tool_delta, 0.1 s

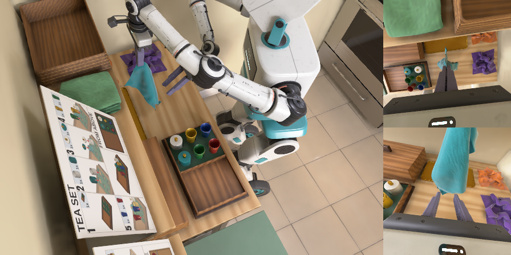R -79 1102 824, -70 64 -31, -41 0 91, 43. L -173 884 783, -10 99 -3, -41 -1 91, 2. Base. Camera 1230, 2 87 49, 100 -3 0

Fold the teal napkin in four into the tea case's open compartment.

R500500500 L500500500500500500498 B500500500
